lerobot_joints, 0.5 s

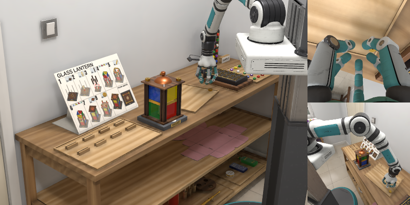R joints 73 74 72 0 34 81, 242 -580 84, 0 1 -100, -90 -44 -1, 34, tips 0 -25 146, 23 -8 146, 15 20 146, -15 20 146, -23 -8 146. Torso joints 860. Base. Camera 449 1872 988, 3 -92 -39, -100 -4 1
{"j1.pos": 72.7, "j2.pos": 73.7, "j3.pos": 72.2, "j4.pos": 0.5, "j5.pos": 34.5, "j6.pos": 80.6, "grip.pos": 22, "thumb_x.pos": 0.0, "thumb_y.pos": -25.1, "thumb_z.pos": 146.2, "index_x.pos": 23.1, "index_y.pos": -7.7, "index_z.pos": 146.2, "middle_x.pos": 14.9, "middle_y.pos": 20.0, "middle_z.pos": 146.2, "ring_x.pos": -14.6, "ring_y.pos": 20.3, "ring_z.pos": 146.4, "little_x.pos": -23.5, "little_y.pos": -7.8, "little_z.pos": 146.3, "t1.pos": 860.3, "forward.pos": 0.0, "left.pos": 0.0, "turn_left.pos": 0.0}

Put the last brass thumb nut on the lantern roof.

{"j1.pos": 76.4, "j2.pos": 81.0, "j3.pos": 60.9, "j4.pos": 0.3, "j5.pos": 38.0, "j6.pos": 75.5, "grip.pos": 22, "thumb_x.pos": 0.0, "thumb_y.pos": -25.2, "thumb_z.pos": 146.2, "index_x.pos": 22.8, "index_y.pos": -7.7, "index_z.pos": 146.1, "middle_x.pos": 14.2, "middle_y.pos": 19.4, "middle_z.pos": 146.3, "ring_x.pos": -14.7, "ring_y.pos": 20.3, "ring_z.pos": 146.3, "little_x.pos": -22.8, "little_y.pos": -8.3, "little_z.pos": 146.7, "t1.pos": 860.4, "forward.pos": 0.0, "left.pos": -0.1, "turn_left.pos": 0.0}
